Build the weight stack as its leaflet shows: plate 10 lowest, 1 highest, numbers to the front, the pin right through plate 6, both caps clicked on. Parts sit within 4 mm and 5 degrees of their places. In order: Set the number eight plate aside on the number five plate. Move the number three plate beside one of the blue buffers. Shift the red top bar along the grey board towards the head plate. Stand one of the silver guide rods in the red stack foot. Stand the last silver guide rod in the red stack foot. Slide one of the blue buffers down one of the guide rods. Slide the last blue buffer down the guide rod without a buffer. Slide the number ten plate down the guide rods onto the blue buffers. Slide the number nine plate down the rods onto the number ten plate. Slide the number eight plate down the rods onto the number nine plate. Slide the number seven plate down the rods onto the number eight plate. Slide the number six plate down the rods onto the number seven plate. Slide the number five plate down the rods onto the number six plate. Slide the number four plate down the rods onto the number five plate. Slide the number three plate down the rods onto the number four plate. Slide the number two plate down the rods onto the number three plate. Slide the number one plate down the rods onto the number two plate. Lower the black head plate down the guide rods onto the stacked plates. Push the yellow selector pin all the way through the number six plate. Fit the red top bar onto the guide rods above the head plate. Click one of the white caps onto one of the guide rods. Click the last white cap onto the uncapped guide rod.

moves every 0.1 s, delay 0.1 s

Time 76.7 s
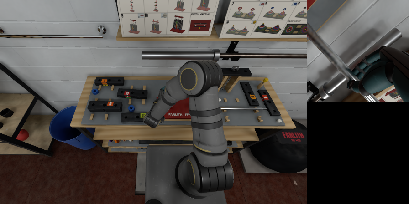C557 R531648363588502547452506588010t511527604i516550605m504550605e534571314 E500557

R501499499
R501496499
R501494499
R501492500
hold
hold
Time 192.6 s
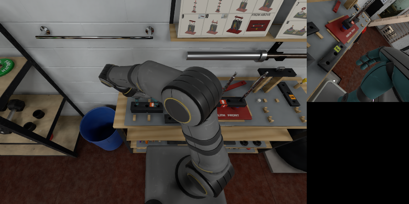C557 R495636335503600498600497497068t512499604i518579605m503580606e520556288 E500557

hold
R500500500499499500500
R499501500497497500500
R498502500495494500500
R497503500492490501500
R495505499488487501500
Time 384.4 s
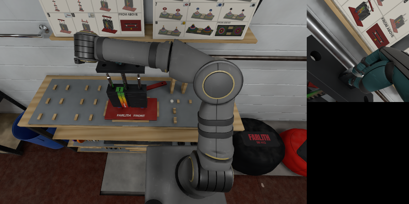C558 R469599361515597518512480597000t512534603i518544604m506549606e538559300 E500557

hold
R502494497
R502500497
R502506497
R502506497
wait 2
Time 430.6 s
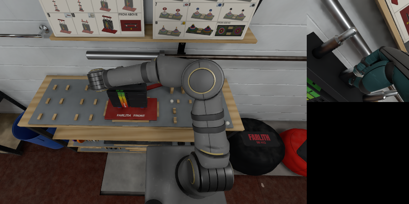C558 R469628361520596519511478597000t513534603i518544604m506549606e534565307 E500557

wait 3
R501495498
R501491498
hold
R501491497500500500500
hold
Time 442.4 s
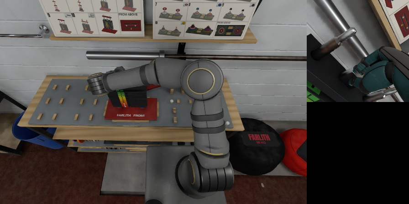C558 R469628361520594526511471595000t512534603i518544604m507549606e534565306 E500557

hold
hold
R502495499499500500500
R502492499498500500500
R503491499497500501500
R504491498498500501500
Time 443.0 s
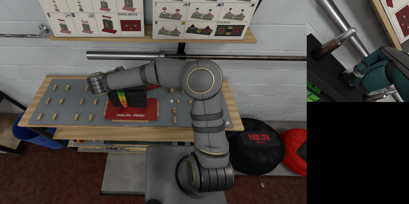C557 R469628362520595524512473596000t512534603i518544604m507549606e534565307 E500557

R505491497499500502500
R506491496
hold
hold
hold
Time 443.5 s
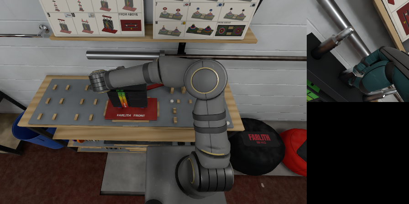C558 R470627361519596522512476596000t512534603i518543604m507549606e536564306 E500557

hold
R502494500498500500500
R502496502497500500500
R500496504496500500500
R499495504
R497495502
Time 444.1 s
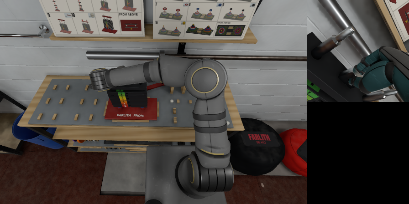C558 R470628362519596519512478597000t512534603i518543604m507549606e536565307 E500557

R496495500
R495495498
R496495496
R497495494
R498495492
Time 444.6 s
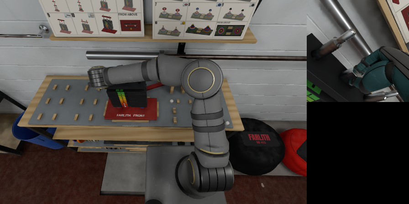C558 R469628363519597518512480597000t512534603i518543604m507549606e534566308 E500557

R500495492
R502494492
R504493494
R505492496
R506492497
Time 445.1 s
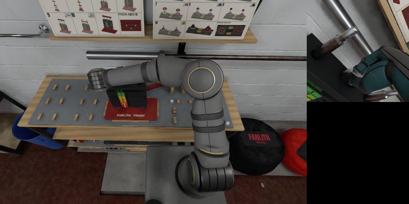C558 R469628361519596518512480597000t512534603i518543604m507549606e534565307 E500557

R505492499
R504492499
hold
hold
hold
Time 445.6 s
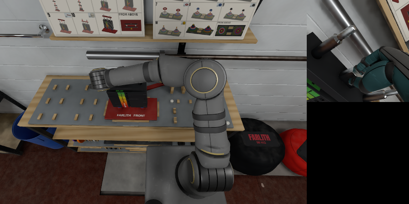C558 R470628361519597518512480597000t513534603i518543604m507549606e536565307 E500557

hold
R501494499
R501495501
R500496501
R499496501
R498495500
R497495499
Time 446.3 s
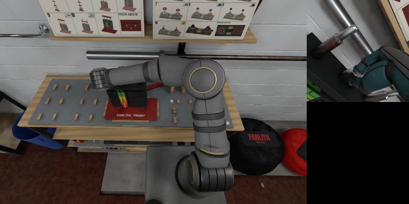C558 R470629362519597518512480597000t512534603i518543604m507549606e535565307 E500557

R498495498
R499496496
R500496495
R500496495
R501496495
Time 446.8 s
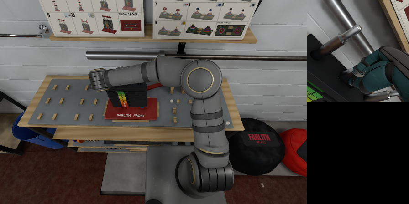C558 R469630362519597518512480597000t512534603i518543604m507549606e534566308 E500557

R502496496
R503496497
R503496498
hold
R502495498
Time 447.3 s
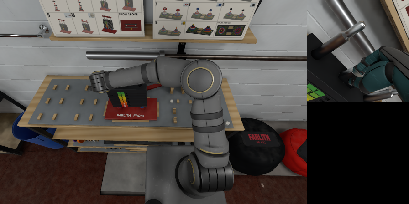C558 R469631361519596518512480597000t512534603i518543604m507549606e534566308 E500557

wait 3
R502495499
R503494500
R502494500
R501494501
R500494500
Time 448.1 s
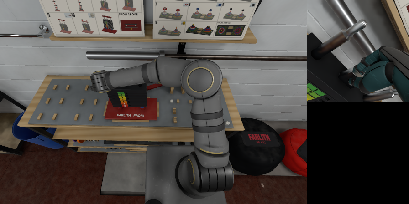C558 R470632362519597518512480597000t512534603i518543604m507549606e534566308 E500557

R498492499
R498492498
R498492497
R499493495
R500493494
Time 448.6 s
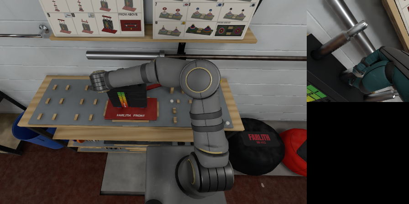C558 R469632362519597518512480597000t512534603i518543604m507549606e533567308 E500557

R501493494
R502492494
R504492495
R505492496
R505493498
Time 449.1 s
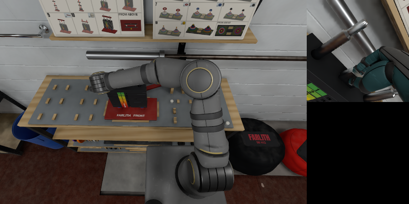C558 R469632361519597518512480597000t512534603i518543604m507549606e534566308 E500557

R505492499
hold
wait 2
R501493499
R500495500
R499496500
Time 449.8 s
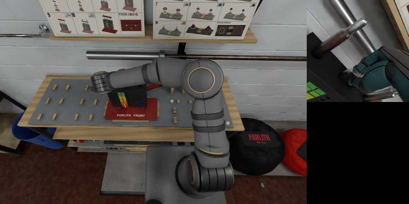C558 R470632361519597518512480597000t513534603i518543604m507549606e535566307 E500557

R499497499
hold
hold
hold
R502499498t504527485i498484491m497487493
Rt501510496i499494497m499496498
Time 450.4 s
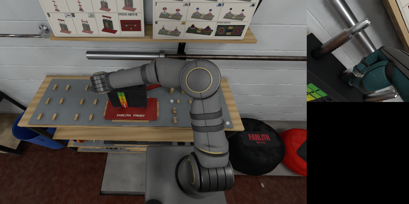C558 R469633362519597518512480597000t512534603i518543604m507549606e534566308 E500557

Rt500499500i500501500m501500500
Rt500498500i500501500m502501500
Rt500497500i500501500m501501500
Rt500497500i500501499m501502499
Rt500492501i500505500m500505499
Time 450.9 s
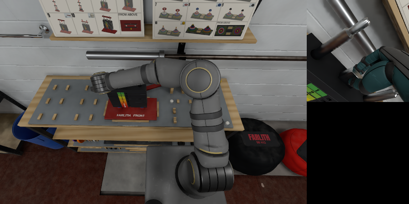C557 R469633362519597518512479597003t512533603i518546605m507551607e533567309 E500557

R501499499t500485501i500514500m498510499
Rt500483501i500516500m497508499
Rt500491501i500509501m497504500
Rt500498501
Ri500499501m499500500
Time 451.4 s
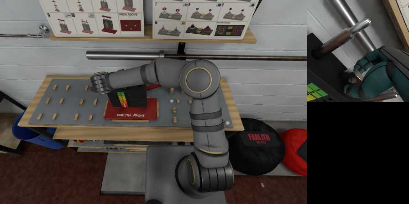C557 R469633362519597518512480597031t512517604i518561605m505560605e533567309 E500557

Rm499500500
Rt500501500
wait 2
R502489498t500495500i500505500m500505500
R502479496t500490500i500510500m500510500
R502473492t500487500i500513500m500513500e503494495
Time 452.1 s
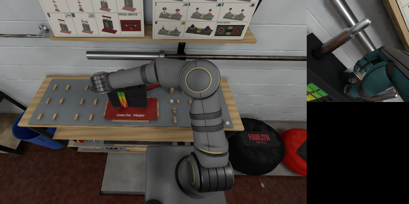C557 R469633362519597518512480597029t512519605i518560605m504560605e533567309 E500557

R501472487
R501478478
R501483471
R504490466
R509494467
